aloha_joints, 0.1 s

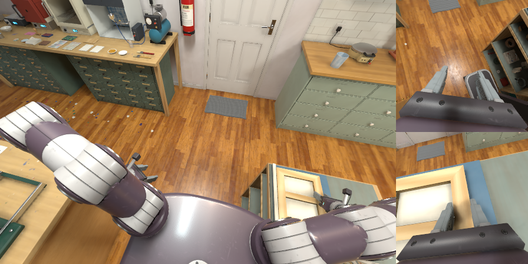R joints 65 81 12 72 96 36 24, 378 -574 47, 65 -1 -76, -1 -100 0, 40. L joints 71 21 45 127 98 35 -23, 234 305 213, 50 -28 -82, -50 -87 -1, 66. Torso joints 883. Base. Camera 12 15 930, 57 14 -81, 23 -97 0
[1.241, 0.364, 0.790, 2.210, 1.711, 0.608, -0.402, 0.70, 1.143, 1.412, 0.201, 1.258, 1.679, 0.626, 0.415, 0.42, 0.883, 0.000, 0.000, 0.000]

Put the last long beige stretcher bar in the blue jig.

[1.241, 0.364, 0.789, 2.210, 1.710, 0.608, -0.401, 0.70, 1.142, 1.413, 0.203, 1.258, 1.683, 0.627, 0.412, 0.57, 0.883, 0.000, 0.000, 0.000]
